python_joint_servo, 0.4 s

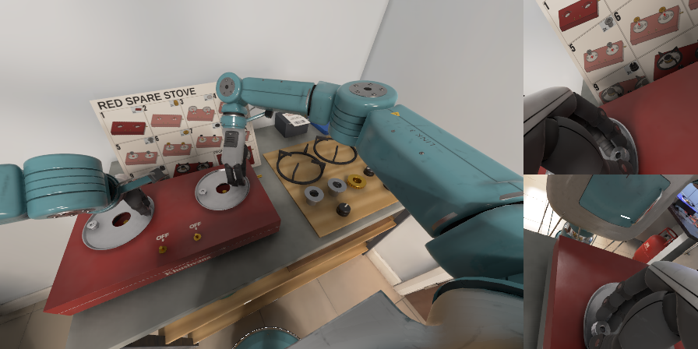R joints 104 19 -95 62 128 -98 -99, 511 -108 917, -3 -8 -100, -82 57 -2, 14, tips 15 31 125, 24 61 125, 6 60 126. L joints 118 37 -110 123 58 -82 114, 512 141 916, 3 -9 -100, -94 -35 0, 14, tips 15 -31 125, 24 -59 126, 7 -60 126. Torso joints 221. Base. Head -23 46. Camera 179 -31 1275, 64 -27 -72, -39 -92 0
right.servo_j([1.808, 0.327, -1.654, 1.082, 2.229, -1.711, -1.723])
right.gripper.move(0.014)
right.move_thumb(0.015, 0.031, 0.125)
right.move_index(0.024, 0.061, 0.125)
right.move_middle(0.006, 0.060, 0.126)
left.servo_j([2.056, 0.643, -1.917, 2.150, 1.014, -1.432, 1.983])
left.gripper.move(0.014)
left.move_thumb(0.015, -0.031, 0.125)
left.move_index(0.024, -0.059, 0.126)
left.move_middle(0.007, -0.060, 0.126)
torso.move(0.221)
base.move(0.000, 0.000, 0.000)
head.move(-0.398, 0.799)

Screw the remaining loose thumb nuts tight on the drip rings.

right.servo_j([1.846, 0.582, -1.681, 1.458, 2.165, -1.251, -1.119])
right.gripper.move(0.000)
right.move_thumb(0.016, 0.044, 0.121)
right.move_index(0.023, 0.055, 0.123)
right.move_middle(0.006, 0.056, 0.123)
left.servo_j([2.076, 0.849, -1.976, 2.190, 0.942, -0.984, 1.398])
left.gripper.move(0.000)
left.move_thumb(0.016, -0.045, 0.121)
left.move_index(0.023, -0.055, 0.123)
left.move_middle(0.006, -0.053, 0.123)
head.move(-0.396, 0.800)
